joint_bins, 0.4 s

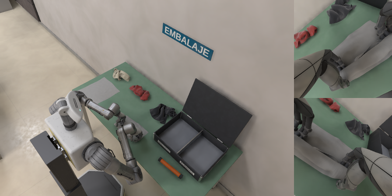R joints 21 18 -53 116 8 -100 60, 478 -47 27, -24 0 -97, 97 3 -24, 50, tips 13 18 134, 25 84 135, 6 83 136, -11 84 132. L joints 34 44 -65 123 34 -90 79, 471 145 26, -39 -1 -92, -92 -4 39, 32, tips 14 -24 135, 25 -72 136, 6 -72 135, -11 -65 131. Torso joints 792. Base. Camera -128 -791 1603, 47 47 -75, 73 -69 2

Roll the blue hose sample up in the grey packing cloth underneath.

133 124 137 123 147 117 124 89 128 131 128 128 126 128 128 125 128 128 124 128 128 128 128 128 128 128 128 42 128 128 128 128 128 128 128 128 128 128 128 128 128 128 128 128
